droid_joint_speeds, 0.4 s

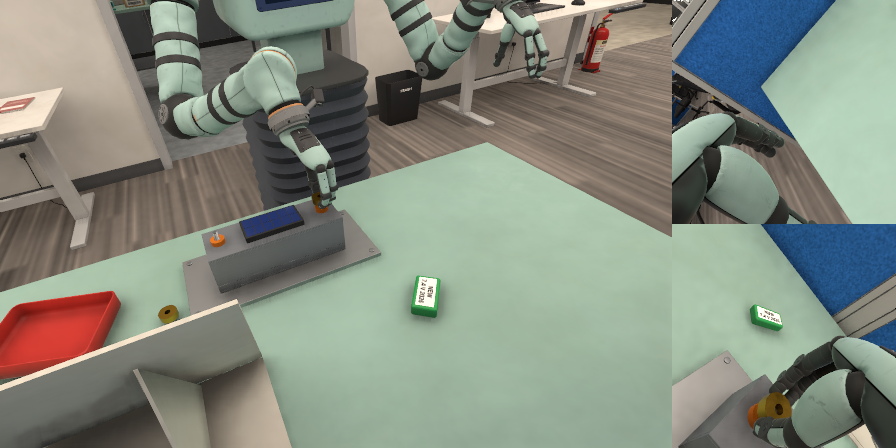R joints 27 18 -21 102 43 -100 56, 503 -140 955, 0 0 -100, 99 13 0, 20, tips 13 23 105, 18 55 105, 3 55 105. L joints 17 17 18 128 75 -140 54, 413 330 1054, 0 0 -100, -100 0 0, 81, tips 13 10 103, 18 -89 104, 3 -90 105. Torso joints 358. Base. Camera 1010 -301 1293, -75 27 -60, 40 91 -9

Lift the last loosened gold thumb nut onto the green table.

[0.16, 0.32, -0.01, -0.05, 0.79, 0.26, -0.91, 0.95, 0.000, 0.004, -0.002, 0.001, -0.001, -0.002, 0.000, 0.000, 0.000, 0.00, 0.00, 0.01, 0.00, 0.00, 0.00, -0.01, 0.00, 0.000, 0.000, 0.000, 0.000, 0.000, 0.000, 0.000, 0.000, 0.000, 0.000, 0.000, 0.000, 0.000]
